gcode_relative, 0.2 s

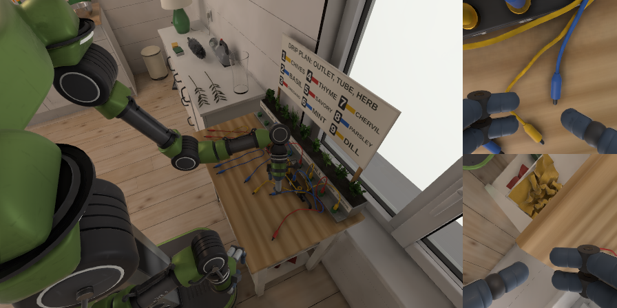R 271 -211 841, 44 22 -87, 52 73 45, 18, tips 0 -18 129, 12 17 130, -12 17 131. L 526 22 811, -7 2 -100, -35 -94 0, 35, tips 0 27 130, 12 -26 131, -12 -25 131. Base. Camera 243 -390 1608, 18 62 -77, 92 -38 -9

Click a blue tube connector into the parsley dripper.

T2 G91 G1 X1.1 Y-6.4 Z3.8 A0.0 B0.0 C1.0 S28.0
T2 M100 (thumb) 0.0 -1.8 -2.3
T2 M100 (index) 0.0 -0.2 -1.1
T2 M100 (middle) 0.0 -1.6 -0.2
